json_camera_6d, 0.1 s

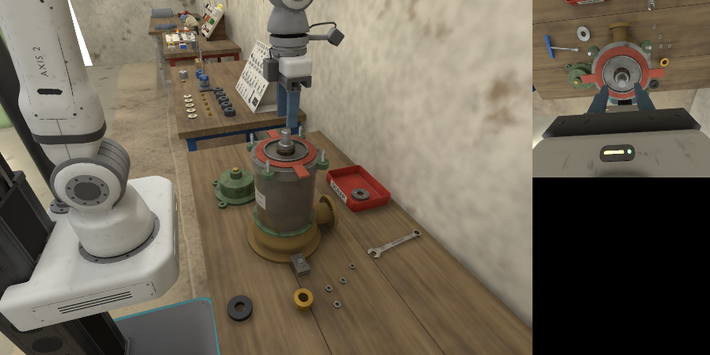R 42 -127 587, 1 81 58, 30 55 -78, 46. Base. Camera 582, -2 -82 -58
{"arm": {"position": [0.042, -0.127, 0.587], "rotation": [0.955, -0.185, 0.233, 0.297, 0.554, -0.778], "gripper": 0.046}, "base": [0.000, 0.000, 0.000]}

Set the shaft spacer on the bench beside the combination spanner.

{"arm": {"position": [0.043, -0.122, 0.589], "rotation": [0.955, -0.184, 0.234, 0.297, 0.554, -0.778], "gripper": 0.046}, "base": [0.000, 0.000, 0.000]}
